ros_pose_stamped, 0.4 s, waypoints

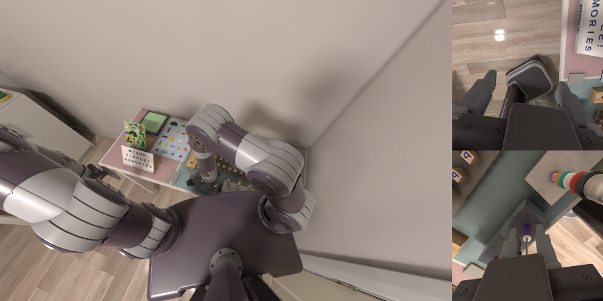R 259 26 82, 1 0 -100, -90 -43 -1, 26. L 263 445 235, 0 1 -100, 74 -68 0, 94. Base. Camera 7 -8 860, 49 -8 -87, -15 -99 0
right_pose: {position: {x: 0.2593, y: 0.0264, z: 0.0821}, orientation: {x: -0.846, y: 0.534, z: -0.002, w: 0.004}}
right_gripper: {position: 0.0262}
left_pose: {position: {x: 0.2626, y: 0.4449, z: 0.2346}, orientation: {x: -0.916, y: -0.402, z: -0.003, w: 0.002}}
left_gripper: {position: 0.0940}
base: {forward: 0.0000, left: 0.0000, turn_left: 0.000}

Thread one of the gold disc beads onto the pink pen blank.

right_pose: {position: {x: 0.2641, y: 0.0255, z: 0.1744}, orientation: {x: -0.845, y: 0.535, z: -0.002, w: 0.005}}
left_pose: {position: {x: 0.2624, y: 0.4451, z: 0.2346}, orientation: {x: -0.916, y: -0.402, z: -0.003, w: 0.002}}
base: {forward: 0.0001, left: -0.0001, turn_left: 0.000}
